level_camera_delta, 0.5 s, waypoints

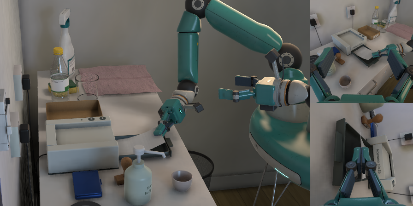R 42 756 1367, -41 27 -87, -41 -91 -9, 0. L 203 507 1172, -85 15 51, 51 2 86, 96. Camera 804, 2 43 90, 100 -4 0

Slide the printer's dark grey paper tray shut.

R493498498507500470522 L500500500
